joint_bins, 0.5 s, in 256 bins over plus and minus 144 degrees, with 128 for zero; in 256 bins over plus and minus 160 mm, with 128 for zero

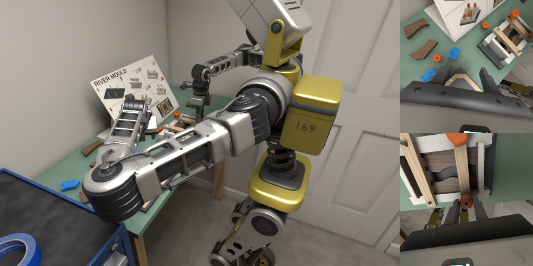R joints 79 45 -90 121 -101 87 64, 359 -144 79, 0 0 -100, 20 -98 0, 30. L joints 72 66 -79 126 -105 54 10, 427 156 135, 38 -45 -81, -77 -64 0, 65. Torso joints 455. Base. Camera -71 671 614, 39 -74 -55, -88 -48 2

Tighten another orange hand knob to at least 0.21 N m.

125 128 131 128 127 130 183 0 128 128 128 128 128 128 128 150 128 128 128 128
